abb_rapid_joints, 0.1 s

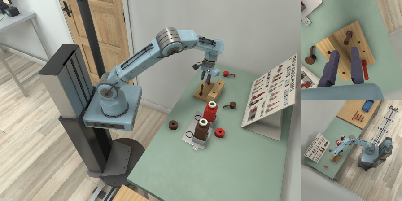R joints -1 46 36 84 -57 89 -31, 566 183 142, -17 -20 -96, -76 65 0, 24. Torso joints 569. Base. Camera 434 -776 925, -14 68 -72, 99 15 -4
MoveAbsJ [-1.2,45.9,36.2,83.9,-57.0,89.4,-31.4], vmax, fine, tool0;
g_MoveTo 24.2;
Set_torso [569.4];
Set_base [0.0,0.0,0.0];

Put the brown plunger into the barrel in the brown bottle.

MoveAbsJ [-0.7,46.3,36.3,85.1,-56.7,87.6,-30.3], vmax, fine, tool0;
Set_base [-0.1,0.0,0.0];
